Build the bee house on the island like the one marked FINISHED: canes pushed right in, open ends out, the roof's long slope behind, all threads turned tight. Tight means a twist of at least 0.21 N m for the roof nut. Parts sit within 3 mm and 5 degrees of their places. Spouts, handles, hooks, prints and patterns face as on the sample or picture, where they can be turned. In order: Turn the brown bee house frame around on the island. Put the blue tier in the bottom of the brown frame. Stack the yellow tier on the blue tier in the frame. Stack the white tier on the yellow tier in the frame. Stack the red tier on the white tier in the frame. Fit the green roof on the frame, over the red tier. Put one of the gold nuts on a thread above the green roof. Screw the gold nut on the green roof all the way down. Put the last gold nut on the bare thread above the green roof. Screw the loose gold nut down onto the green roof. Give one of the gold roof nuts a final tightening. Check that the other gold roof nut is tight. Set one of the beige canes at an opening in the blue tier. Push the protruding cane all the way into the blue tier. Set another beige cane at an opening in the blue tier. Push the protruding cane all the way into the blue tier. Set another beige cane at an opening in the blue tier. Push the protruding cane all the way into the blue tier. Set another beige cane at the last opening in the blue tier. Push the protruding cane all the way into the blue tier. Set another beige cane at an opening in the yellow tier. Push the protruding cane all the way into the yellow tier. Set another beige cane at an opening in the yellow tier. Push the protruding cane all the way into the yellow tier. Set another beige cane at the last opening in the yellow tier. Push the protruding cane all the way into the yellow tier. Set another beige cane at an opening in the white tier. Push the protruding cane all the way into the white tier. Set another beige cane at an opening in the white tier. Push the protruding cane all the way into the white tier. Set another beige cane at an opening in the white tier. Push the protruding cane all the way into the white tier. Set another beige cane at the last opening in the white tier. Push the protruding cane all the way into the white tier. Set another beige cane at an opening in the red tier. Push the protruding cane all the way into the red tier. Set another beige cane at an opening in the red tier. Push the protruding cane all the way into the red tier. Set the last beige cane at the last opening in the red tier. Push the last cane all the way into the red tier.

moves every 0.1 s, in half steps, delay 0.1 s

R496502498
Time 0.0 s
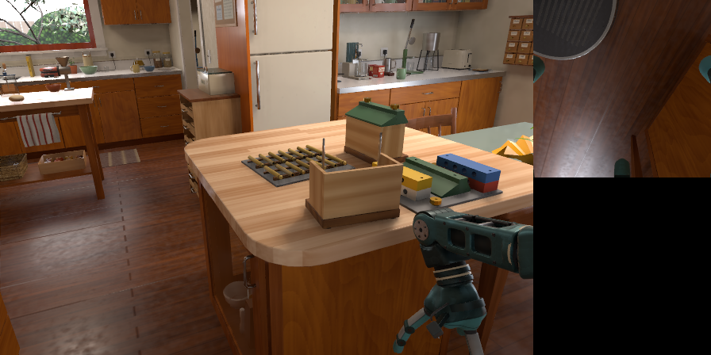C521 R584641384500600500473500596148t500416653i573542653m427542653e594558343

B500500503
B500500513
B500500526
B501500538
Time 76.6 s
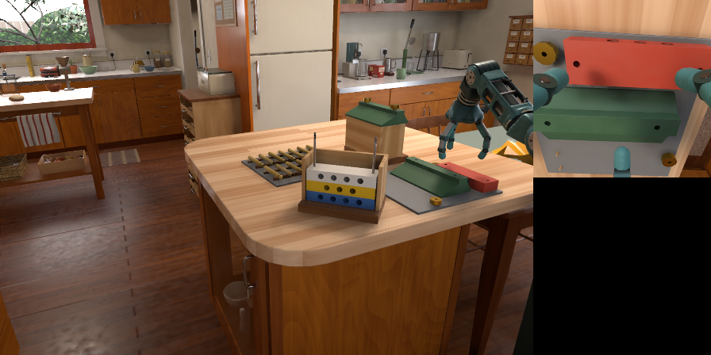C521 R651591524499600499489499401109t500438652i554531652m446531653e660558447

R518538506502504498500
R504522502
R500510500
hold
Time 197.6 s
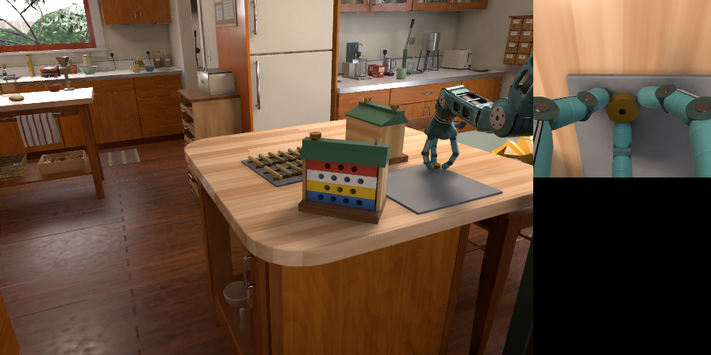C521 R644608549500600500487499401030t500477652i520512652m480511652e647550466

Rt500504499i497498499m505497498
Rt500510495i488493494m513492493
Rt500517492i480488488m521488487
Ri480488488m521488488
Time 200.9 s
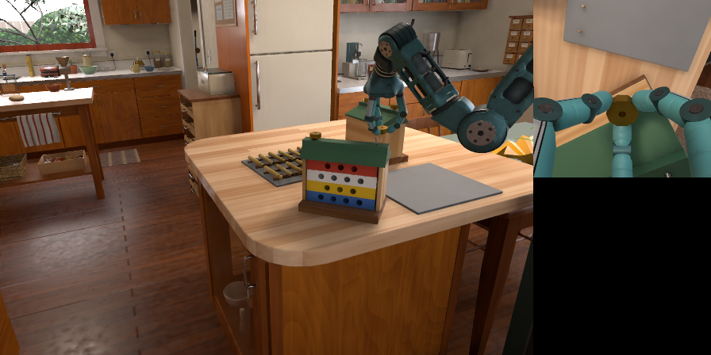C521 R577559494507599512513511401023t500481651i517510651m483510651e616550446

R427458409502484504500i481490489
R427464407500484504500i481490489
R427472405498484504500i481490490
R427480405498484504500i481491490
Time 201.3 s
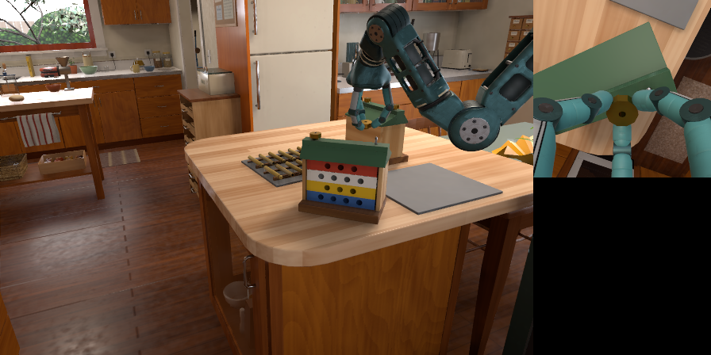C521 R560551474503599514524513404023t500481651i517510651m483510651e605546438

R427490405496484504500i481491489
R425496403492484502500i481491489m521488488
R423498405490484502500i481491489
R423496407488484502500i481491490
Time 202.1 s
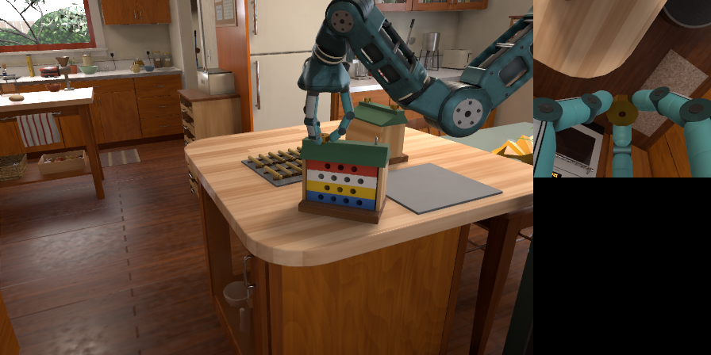C521 R530549435501600502544501410023t500481651i517510651m483510651e589533422

R486496484i481491489
Rt500514493i481491489
Ri481491489m520488488
Ri481491489m520488488
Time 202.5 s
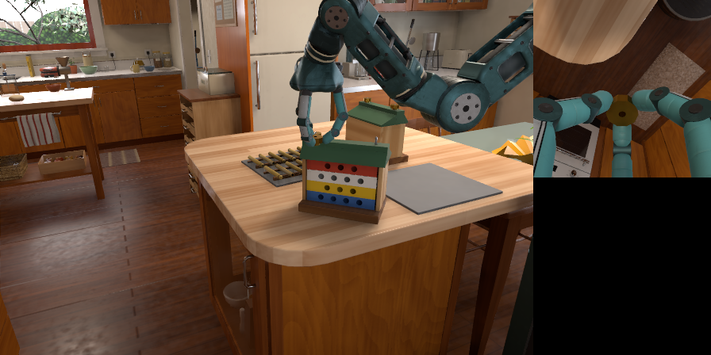C521 R528548433500600500545500410023t500481651i517510651m483510651e588532421

Ri481492490m520488488
Ri481492490m520488488
Ri481492490m520488488 B503500502
Ri481492489m520488488 B510500507
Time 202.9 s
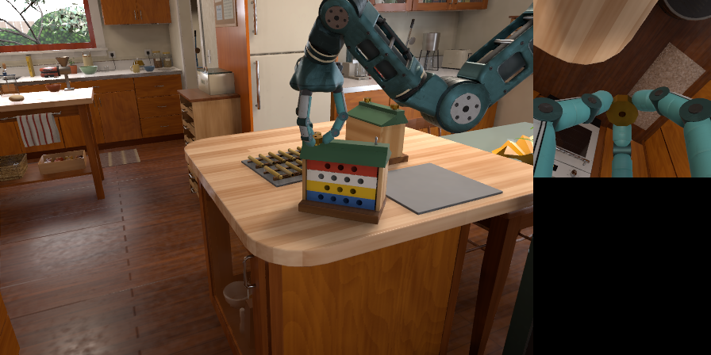C521 R528548433499600500545500410023t500481651i517510651m483510651e587532421

Ri481492489m520488488 B521500514
R494504496i481492490m520488488 B532501522
R490506492i481492490m520488488 B543501529
R490506490502498498500i481492490m521487488 B551501533
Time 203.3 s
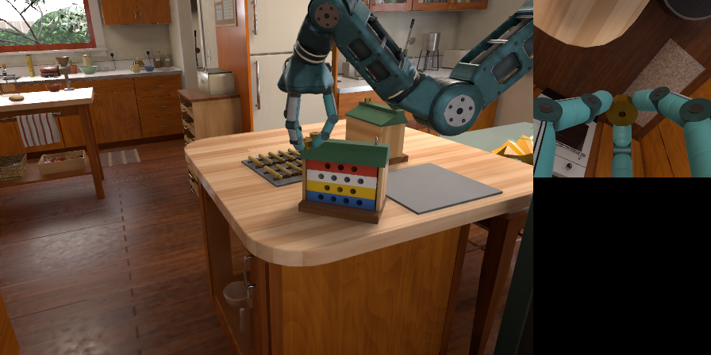C521 R517548419499600499550500413023t500481651i517510651m483510651e577532411

Ri481492490m521487488 B558502537
Ri481492490m521487488 B562502542
Ri481492490m521487488 B565503542
Ri481492490m521487488 B566503543
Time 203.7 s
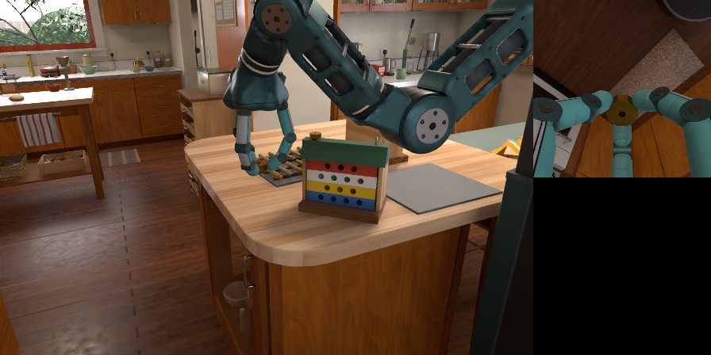C521 R495548389500600500561500421023t500481651i517510651m483510651e556532388

Ri481492490m520487488 B565503542
Ri481492490m520487488 B561502538
Ri481492490m520487488 B556502535
Ri481492490 B550502533
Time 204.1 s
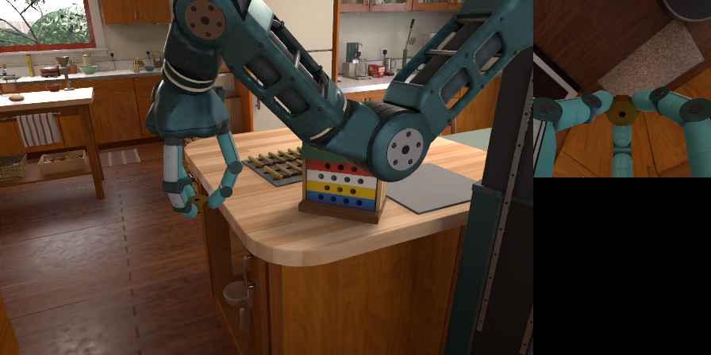C521 R477548356500600500570500429023t500481651i517510651m483510651e538532363

Ri481492490 B543501524
R504504482i481492490 B532501519
Ri481492490m520487488 B520500514
Ri481492490m520487488 B509500507
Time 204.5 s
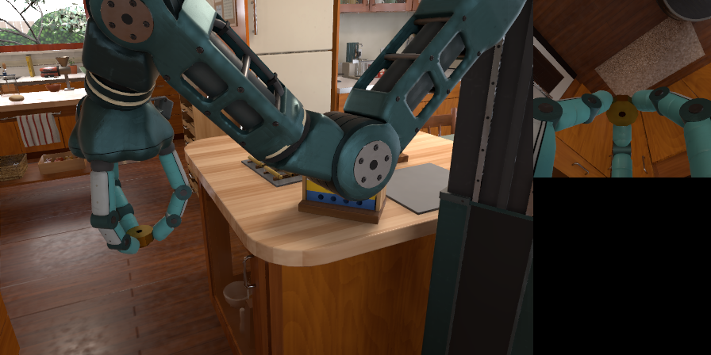C521 R466550339501600500574499433023t500481651i517510651m483510651e532532346

R530488496i481493490m520487488 B503500500
Ri481493490m520487488 B504500494
Ri481493490m520487488 B510500487
Ri481493490m520487488 B516500481
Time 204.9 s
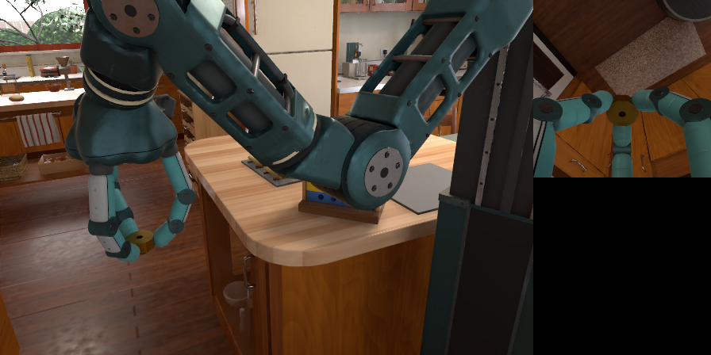C521 R470546340498600499573501432023t500481651i517510651m483510651e529533345

Ri481493490m520487488 B522500475
R466518490i481493490m520487488 B527500469
Ri481493490m520487488 B531499463
R472514512498502498500t499514493i481493490m520487488 B535499457
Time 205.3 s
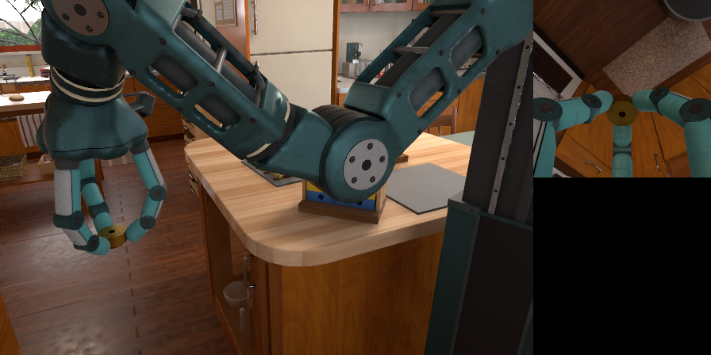C521 R457547342499600501567501426023t500481651i517510651m483510651e514530346

Rt499514494i481493490m520487488 B540498452
Rt499514494i481493490m520487488 B544498448
Rt499514493i481493490m520487488 B548498444
R508498484t499514493i481493490m520487488 B553497438
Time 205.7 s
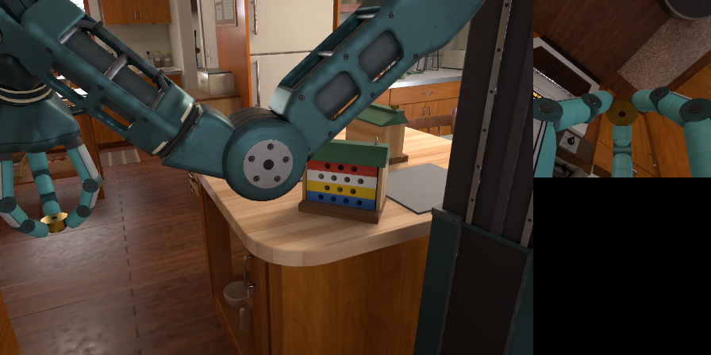C521 R433549356500600499555499416023t500481651i517510651m483510651e495531348

Rt499513494i482494491m519488489 B556496434
Rt499513494i482494491m519488489 B558496432
Rt499513494i482494491m519488489 B561496430
Rt499513494i483494492m519488489 B564495426
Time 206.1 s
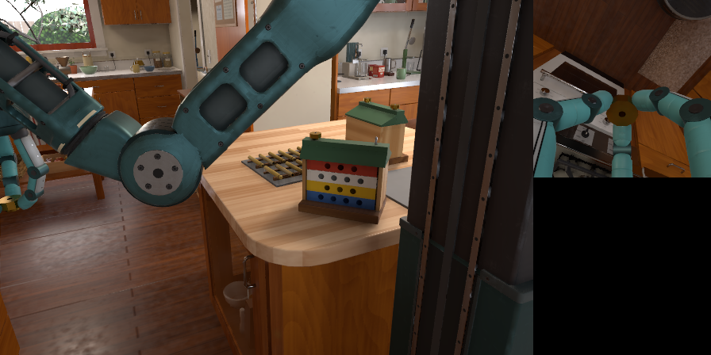C521 R410548375499600499536500407023t500481651i517510651m483510651e470533353

R506498490t499512494i483494492m519488489 B566495423
Rt499512494i483494492m518488489 B568495422
Rt499512494i483494491m518488489 B570494420
Rt499512494i483494491m518488489 B572494418
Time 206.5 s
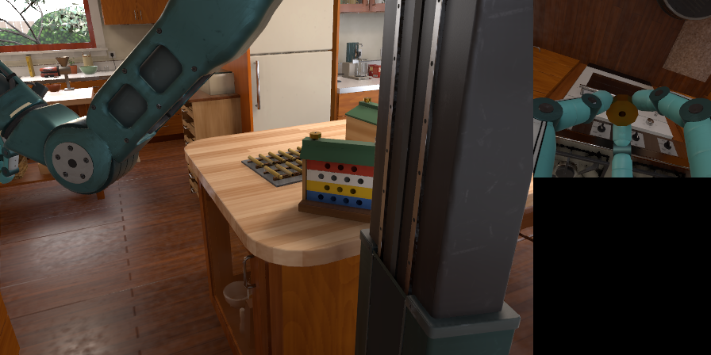C521 R388548402500600500512500401023t500481651i517510651m483510651e442533368

Rt499512494i483494491m518488489 B573494418
Rt499513494i482494491m519488489 B573494418
Rt499513494i482494491m519487489 B573493416
Rt499513494i482494491m519487488 B574493417
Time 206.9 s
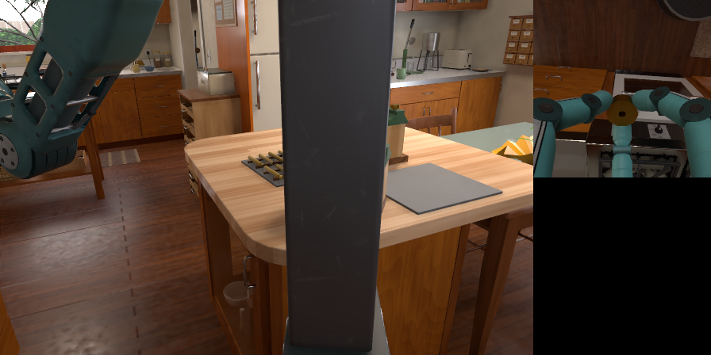C521 R371548436500600501486501401023t500481651i517510651m483510651e418533394

Rt499513494i482494491m519487488 B573493418
Rt499513494i482494491m519487488 B572494419
Rt499513494i482494491m519487488 B570494420
Rt499513494i482494492m519487489 B570494422
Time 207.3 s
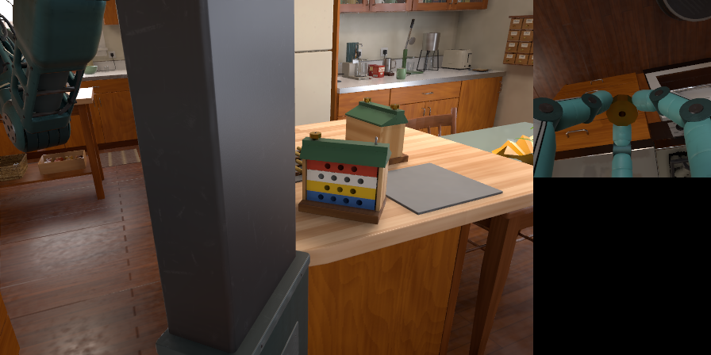C521 R371547476498600500461500408023t500481651i517510651m483510651e398532423

Rt499513494i482494492m519487489 B568494423
Rt499513494i482494491m519487488 B567494426
Rt499513494i482494491m519488489 B564495430
Rt499512494i482494491m519488489 B561495434
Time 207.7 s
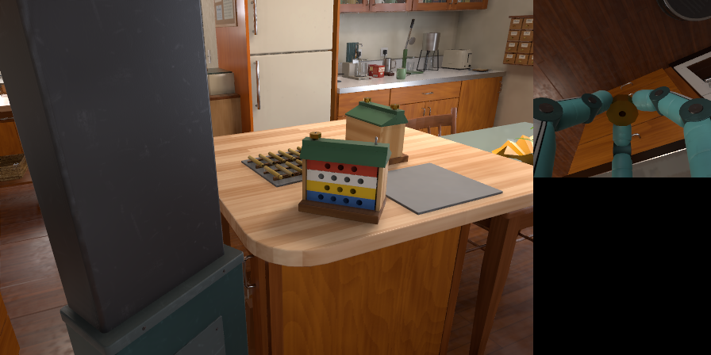C521 R369549511500600500441500419023t500481651i517510651m483510651e388532452

Rt499512494i483494491m519488489 B557496437
Rt499512494i483494491m519488489 B554496441
Rt499513494i482494491m519488489 B550496446
Rt499513494i482494491m519487488 B547497450
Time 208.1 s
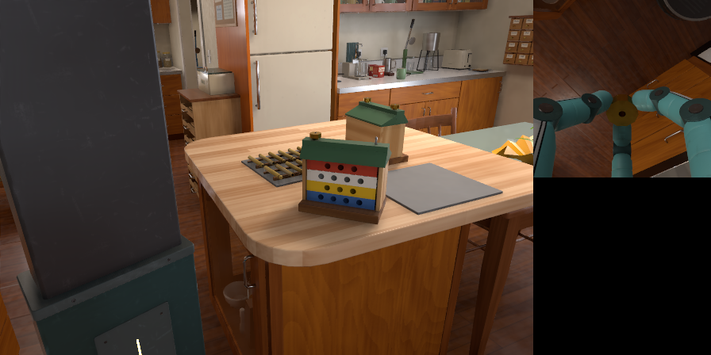C521 R381548538500600501426500433023t500481651i517510651m483510651e386532478

Rt499513494i482494491m520487488 B543498457
R504500500t499513494i482494491m519487488 B539498462
Rt499513494i482494491m519487488 B534498465
Rt499513494i482494491m519487488 B529499471
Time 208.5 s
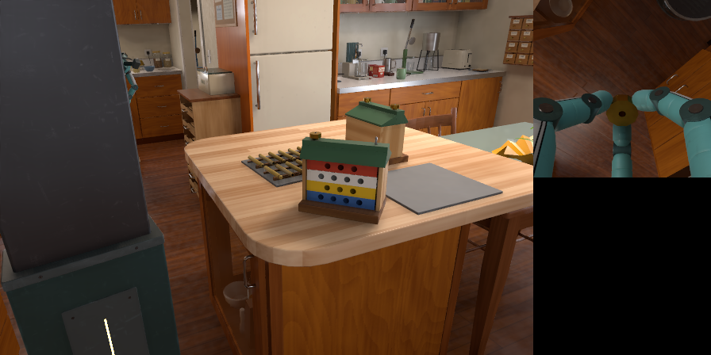C521 R391549558500600500417500444023t500481651i517510651m483510651e387532497

Rt499513494i482494491m519487488 B525499478
Rt499513494i482494491m519487488 B520499483
R496498498t499513494i482494491m519487488 B515499488
Rt499513494i482494491m519487488 B510500492
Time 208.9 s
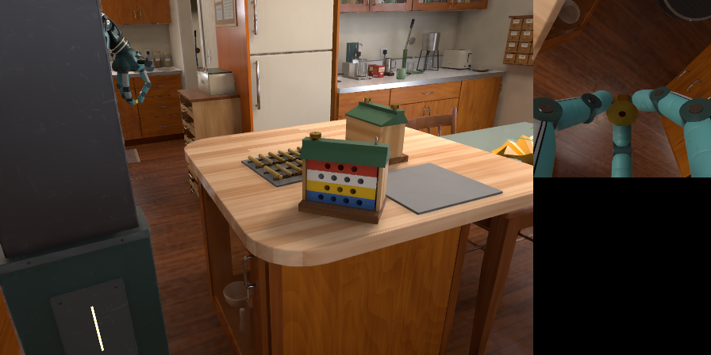C521 R395549567500600500414500450023t500481651i517510651m483510651e388532506

Rt499513494i482494491m519487488 B505500496
Rt499513494i482494491m519487488
Rt499513494i482494491m519487488
Rt499513494i482494491m519487488
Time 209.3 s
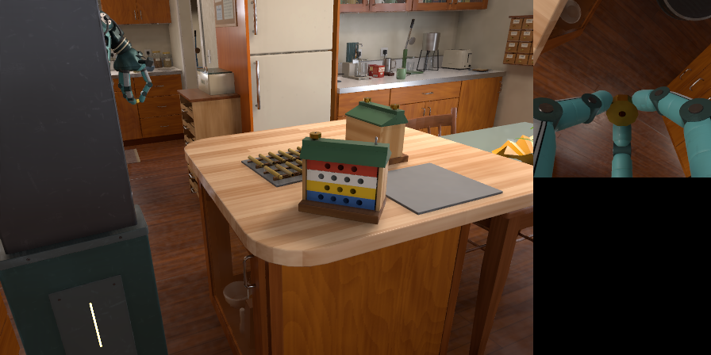C521 R395548567500600501413500450023t500481651i517510651m483510651e387532507

Rt499513494i482494491m519487488
Rt499513494i482494491m520487488
Rt499513494i482494491m520487488
Rt499513494i482494491m520487488
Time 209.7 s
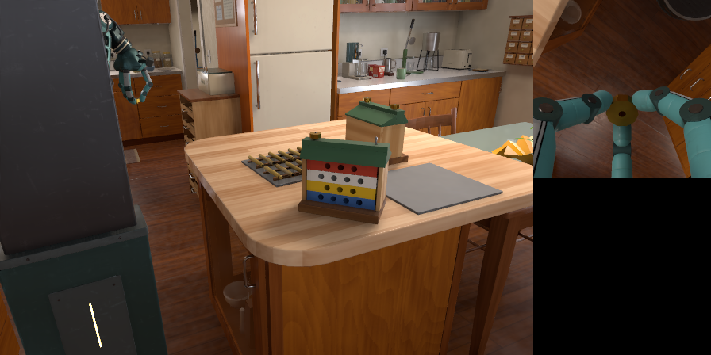C521 R396548568500600501413500450023t500481651i517510651m483510651e387532507

Rt499513494i482495491m519487488
Rt499513494i482495491m519487488
Rt499513494i482495491m519487488
Rt499513494i482495491m520487488 B501500497
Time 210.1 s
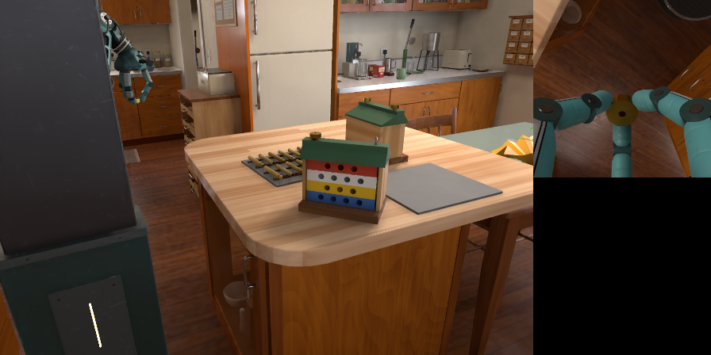C521 R396548567500600501413500450023t500481651i517510651m483510651e387532507

Rt499513494i482495491m520487488 B504500490
Rt499513494i482495491m520487488 B507500479
R502500502t499513494i482495491m520487488 B511500468
Rt499513494i482495491m520487488 B515499457
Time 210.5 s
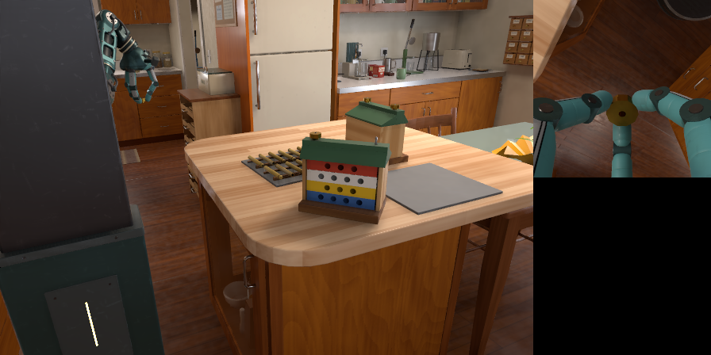C521 R404548570500600501410500456023t500481651i517510651m483510651e391532511

Rt499513494i482495491m520487488 B518499449
Rt499513494i482495491m519487488 B520499442
R502500502t499513494i482495492m519487488 B522499436
Rt499513494i482495492m520487488 B524499429
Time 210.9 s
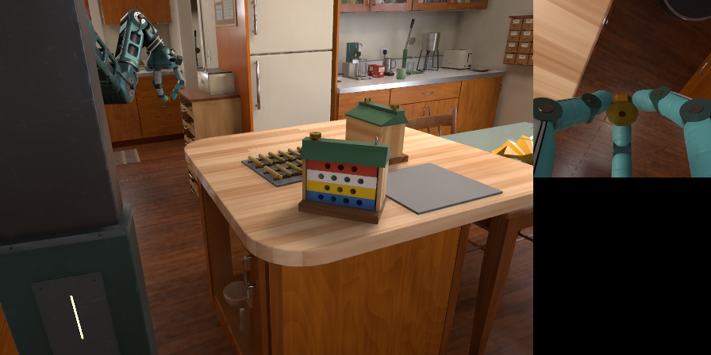C521 R427548576500600501404500473023t500481651i517510651m483510651e404532520

Rt499513494i482495492m520487488 B526498426
R502500500t499513494i482495491m519487488 B526498423
Rt499513494i482495492m519487489 B526498424
Rt499513494i482495492m519487489 B525498426
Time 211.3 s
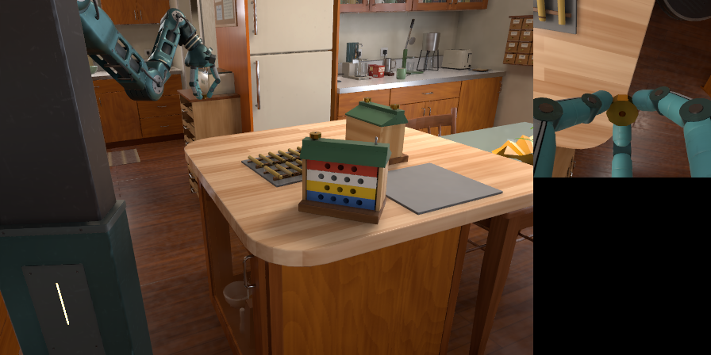C521 R458548578500600501400500496023t500481651i517510651m483510651e422532528

Rt499513494i483495491m519487488 B524498429
Rt499512494i483495491m519487488 B522499434
Rt499512494i483495492m519487489 B519499440
Rt499513494i482495492m520487488 B517499447
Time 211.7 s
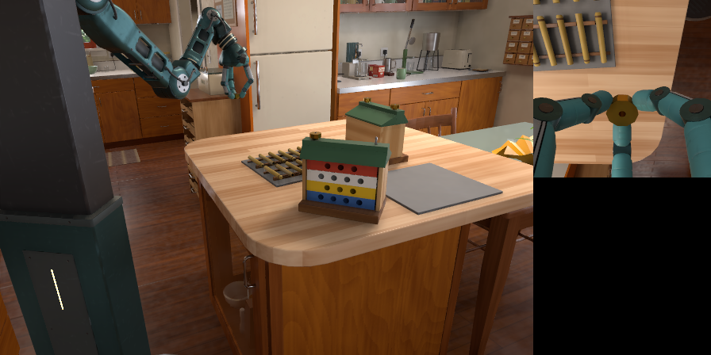C521 R484548574500600501401500516023t500481651i517510651m483510651e439532532

Rt499514493i481494491m521486487 B514499456
R498500500t499514493i481494491m521486487 B510499467
R496500500t499514493i481494491m521486487 B506499478
Rt499513494i481494491m520486488 B503499488
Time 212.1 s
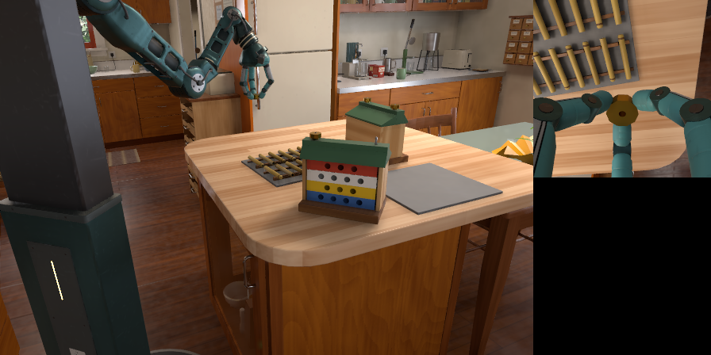C521 R497549570500600500403500526023t500481651i517510651m483510651e448532533

R496496498t499513494i481494491m520487488 B501499492
Rt499513494i481494491m520487488 B501499485
Rt499513493i482494491m520487487 B503499473
Rt499513493i482495491m520486487 B505499462
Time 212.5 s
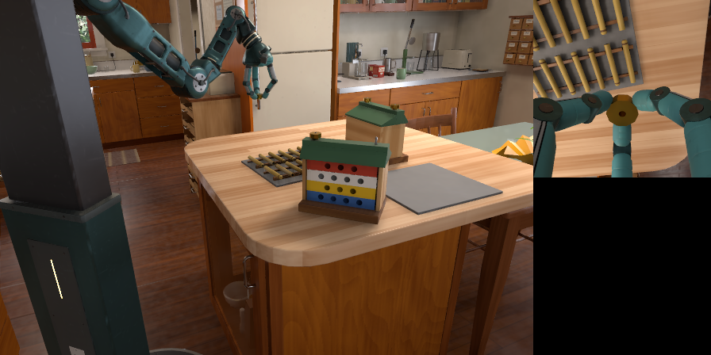C521 R501548566501600501405500530023t500481651i517510651m483510651e451532531

Rt499513493i482494491m521486487 B507499454
R504502500t499514493i480494490m522486486 B508499446
R502500498t499516493i479493489m523485485 B509499440
Rt499516492i478493488m524485484 B509499433
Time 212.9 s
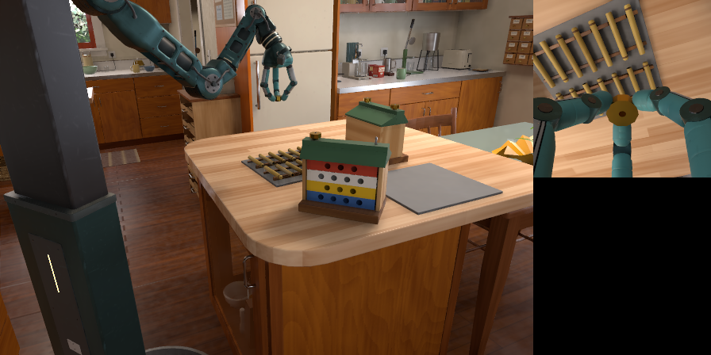C521 R518548552500600500411500545023t500481651i517510651m483510651e463532526

Rt499516493i478493489m523485485 B510499428
R500500498t499515492i479493489m521486486 B510499424
Rt499515493i479493490m521486487 B510499423
Rt499515493i480494490m521486487 B510499424
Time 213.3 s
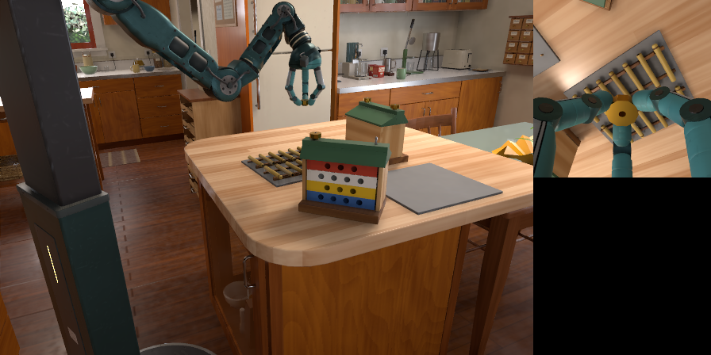C521 R537548527500600500424500565023t500481651i517510651m483510651e477532514

Rt499515493i480494490m522486486 B510498425
Rt499514493i480494490m521486487 B510499428
Rt499514493i480494490m520486487 B509499433
Rt499514493i481494490m521486487 B508499439
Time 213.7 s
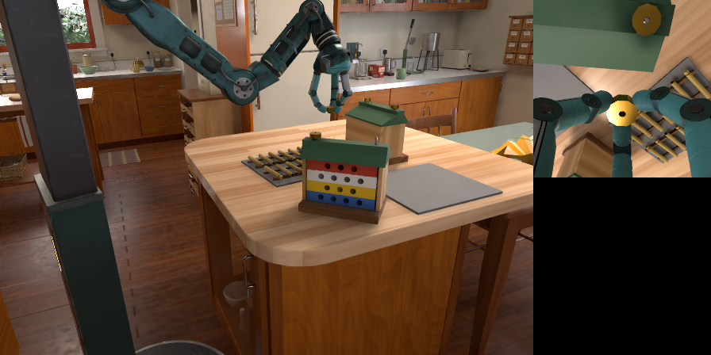C521 R550548500500600500440500580023t500481651i517510651m483510651e489532501

Rt499514493i481494490m521486486 B507499446
Rt499514493i481494490m521486486 B506499455
R500498502t499514493i480494490m522486486 B504499465
Rt499515493i480494490m522486486 B502499475
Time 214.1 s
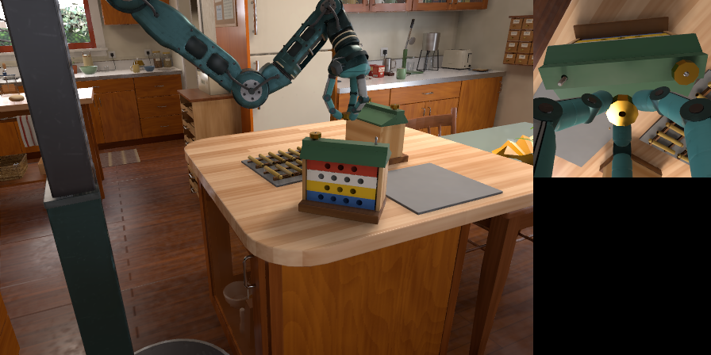C521 R555548482500600500451500587023t500481651i517510651m483510651e494532491

R498498504t499515493i480494490m522486486 B501499486
Rt499515493i480494490m521486487
Rt499514493i480494490m520486487
Rt499514493i480494491m520486488
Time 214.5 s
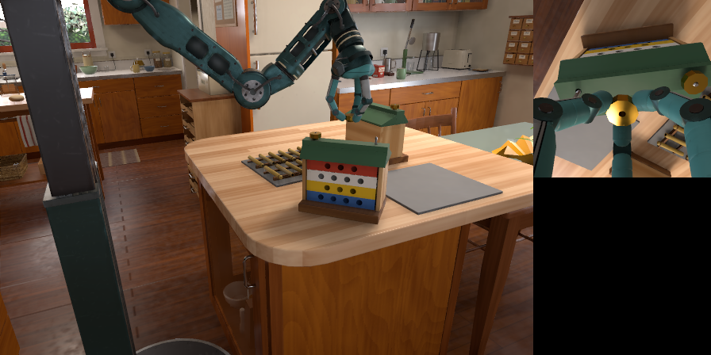C521 R555548479501600500453500588023t500481651i517510651m483510651e495532490

Rt499514493i481494490m521486487
R500500500t499514493i481494491m521486487
Rt499514493i481494490m521486487
Rt499514493i481494491m521486487
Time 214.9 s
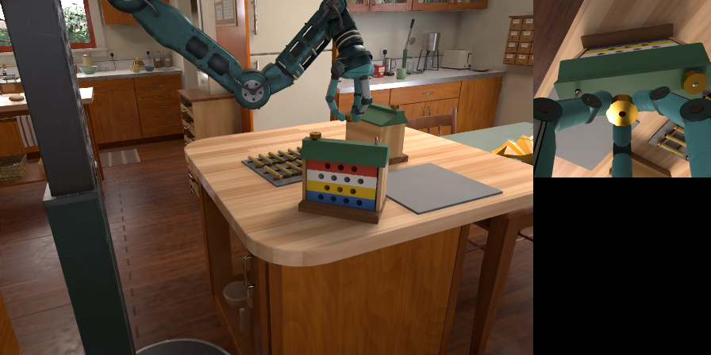C521 R555548479501600500453500588023t500481651i517510651m483510651e495532490

Rt499514493i481494491m521486487
Rt499514493i481494491m521486487
Rt499514493i481494491m521486487
R504500498500494500500t499514493i481494491m521486487 B500500500
R510502496500486500500t499514493i481494491m521486487
R522506494500470500500t499514493i481494491m521486487
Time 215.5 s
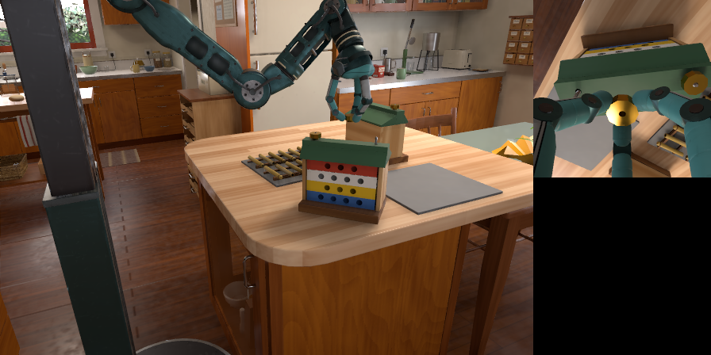C521 R556548479501600500451500587023t500481651i517510651m483510651e495532489

R534510490500450500500t499514493i481494491m521486487
R544512486500436500500t499514493i481495491m521486487
R548514483500430500500t499514493i481495491m521486487
R544514484500436500500t499514493i481495491m521486487
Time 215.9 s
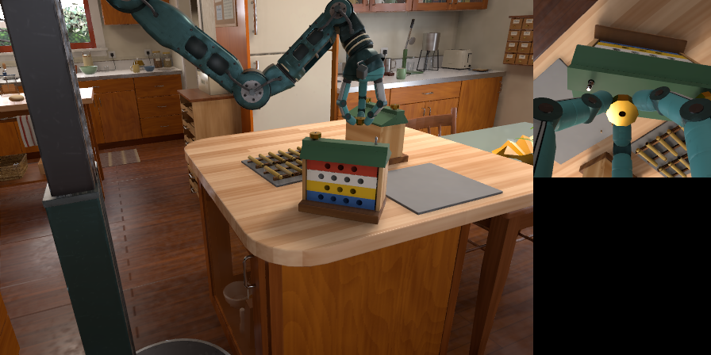C521 R563551477500600500421500562023t500481651i517510651m483510651e496531485

R536514488500448498500t499514493i481495491m521486487
R524516492500466498500t499514493i481495491m521486487
R510516498500484498500t499514493i481495491m521486487
R502510500500494498500t499514493i481495491m521486487
